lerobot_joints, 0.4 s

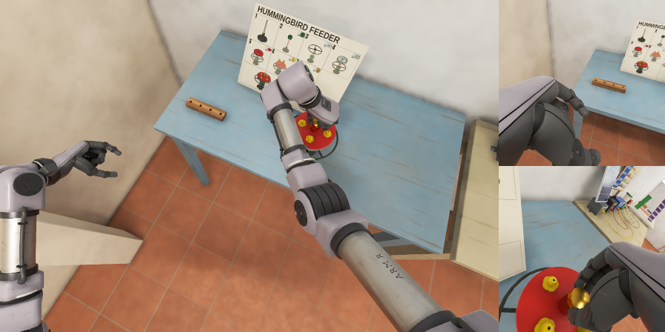R joints 43 -9 49 -42 -103 106, 594 -288 180, 1 1 -100, -25 -97 -1, 25, tips 13 25 124, 22 65 125, 5 65 125, -12 42 56, -28 39 51. L joints 10 37 103 65 -71 23, 520 331 227, -9 -62 -78, -99 0 11, 31, tips 15 -15 125, 23 -79 126, 5 -43 74, -11 -40 66, -27 -38 59. Torso joints 618. Base. Camera 215 -8 855, 36 -5 -93, -15 -99 0
{"right_j1.pos": 42.7, "right_j2.pos": -9.1, "right_j3.pos": 48.7, "right_j4.pos": -41.7, "right_j5.pos": -103.3, "right_j6.pos": 106.0, "right_grip.pos": 26, "right_thumb_x.pos": 13.3, "right_thumb_y.pos": 25.4, "right_thumb_z.pos": 124.1, "right_index_x.pos": 22.1, "right_index_y.pos": 65.1, "right_index_z.pos": 125.0, "right_middle_x.pos": 5.0, "right_middle_y.pos": 65.2, "right_middle_z.pos": 125.2, "right_ring_x.pos": -11.7, "right_ring_y.pos": 42.2, "right_ring_z.pos": 56.0, "right_little_x.pos": -27.6, "right_little_y.pos": 39.3, "right_little_z.pos": 51.2, "left_j1.pos": 9.8, "left_j2.pos": 37.1, "left_j3.pos": 102.7, "left_j4.pos": 65.0, "left_j5.pos": -71.1, "left_j6.pos": 23.4, "left_grip.pos": 33, "left_thumb_x.pos": 15.2, "left_thumb_y.pos": -14.5, "left_thumb_z.pos": 124.7, "left_index_x.pos": 23.3, "left_index_y.pos": -78.6, "left_index_z.pos": 126.0, "left_middle_x.pos": 5.0, "left_middle_y.pos": -43.4, "left_middle_z.pos": 73.8, "left_ring_x.pos": -11.3, "left_ring_y.pos": -40.1, "left_ring_z.pos": 66.1, "left_little_x.pos": -27.1, "left_little_y.pos": -38.0, "left_little_z.pos": 58.9, "t1.pos": 617.7, "forward.pos": 0.0, "left.pos": 0.0, "turn_left.pos": 0.0}

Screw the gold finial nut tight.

{"right_j1.pos": 54.9, "right_j2.pos": -7.4, "right_j3.pos": 27.5, "right_j4.pos": -30.9, "right_j5.pos": -108.4, "right_j6.pos": 131.9, "right_grip.pos": 10, "right_thumb_x.pos": 18.1, "right_thumb_y.pos": 41.5, "right_thumb_z.pos": 120.0, "right_index_x.pos": 21.2, "right_index_y.pos": 57.9, "right_index_z.pos": 123.1, "right_middle_x.pos": 5.0, "right_middle_y.pos": 57.1, "right_middle_z.pos": 122.3, "right_ring_x.pos": -11.7, "right_ring_y.pos": 43.2, "right_ring_z.pos": 56.0, "right_little_x.pos": -27.6, "right_little_y.pos": 40.3, "right_little_z.pos": 51.2, "left_j1.pos": 9.9, "left_j2.pos": 37.1, "left_j3.pos": 102.7, "left_j4.pos": 65.0, "left_j5.pos": -71.2, "left_j6.pos": 23.4, "left_grip.pos": 33, "left_thumb_x.pos": 15.2, "left_thumb_y.pos": -14.6, "left_thumb_z.pos": 124.7, "left_index_x.pos": 23.1, "left_index_y.pos": -77.9, "left_index_z.pos": 125.9, "left_middle_x.pos": 5.0, "left_middle_y.pos": -43.2, "left_middle_z.pos": 73.5, "left_ring_x.pos": -11.4, "left_ring_y.pos": -40.0, "left_ring_z.pos": 66.2, "left_little_x.pos": -27.4, "left_little_y.pos": -37.9, "left_little_z.pos": 59.0, "t1.pos": 617.4, "forward.pos": 0.0, "left.pos": 0.0, "turn_left.pos": 0.0}
